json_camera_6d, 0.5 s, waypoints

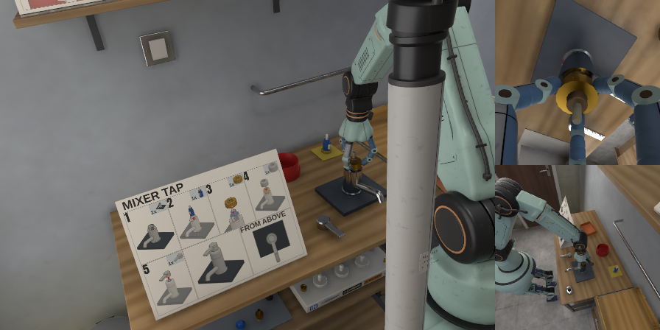R 323 -11 1111, 10 82 57, 37 50 -78, 42, tips 0 -29 146, 24 14 145, -25 14 146. Base. Camera 777, -11 -82 -56
{"arm": {"position": [0.323, -0.011, 1.111], "rotation": [0.922, -0.291, 0.255, 0.374, 0.497, -0.783], "gripper": 0.042, "thumb": [0.000, -0.029, 0.146], "index": [0.024, 0.014, 0.145], "middle": [-0.025, 0.014, 0.146]}, "base": [0.000, 0.000, 0.000]}

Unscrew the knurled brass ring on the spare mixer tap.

{"arm": {"position": [0.323, -0.011, 1.111], "rotation": [0.922, -0.291, 0.255, 0.374, 0.497, -0.783], "gripper": 0.026, "thumb": [0.000, -0.012, 0.139], "index": [0.002, 0.002, 0.134], "middle": [-0.003, 0.001, 0.135]}, "base": [0.000, 0.000, 0.000]}
